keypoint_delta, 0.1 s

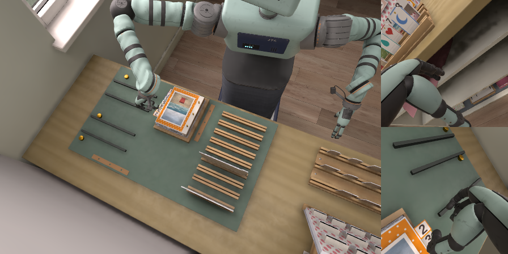R -274 975 486, 29 95 -8, -93 30 20, 27, tips 14 12 91, 13 67 92, 5 36 63. L 520 1111 430, 0 100 1, 26 -1 96, 81, tips 13 10 103, 18 -89 104, 3 -90 105. Base. Camera 1832, -10 92 37, 99 10 0

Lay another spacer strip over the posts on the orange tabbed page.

R485502459487507516495500501t500502499i500498499m500500500 L500500500
